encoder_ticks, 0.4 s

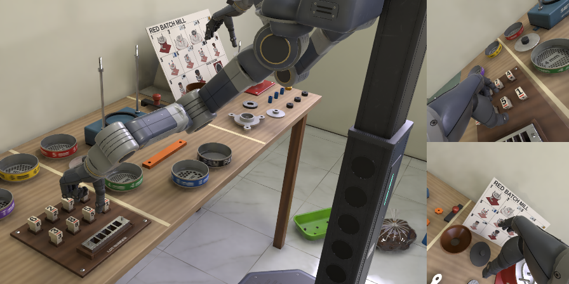R joints 13 43 -5 99 8 -104 -3, 553 -248 251, 0 0 -100, 100 0 0, 96, tips 15 -12 123, 21 106 124, 4 106 125, -13 107 122, -28 104 102. L joints 14 44 79 87 -5 -94 -86, 367 532 63, 0 0 -100, -100 -8 0, 35, tips 15 -13 124, 15 -81 125, 6 -44 75, -10 -40 66, -22 -39 60. Torso joints 629. Base. Camera -370 1111 742, 49 -73 -48, -81 -59 7
2192,2532,1987,3171,2144,865,2017,96,15,-12,123,21,106,124,4,106,125,-13,107,122,-28,104,102,2212,2544,2944,3033,1987,982,1066,35,15,-13,124,15,-81,125,6,-44,75,-10,-40,66,-22,-39,60,629,0,0,2048

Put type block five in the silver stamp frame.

2192,2532,1987,3171,2144,865,2017,96,15,-12,123,21,106,124,4,106,125,-13,107,122,-28,104,102,2208,2529,2949,3013,2001,999,1055,18,15,-26,124,15,-69,125,6,-44,74,-10,-40,66,-21,-39,59,629,0,0,2048
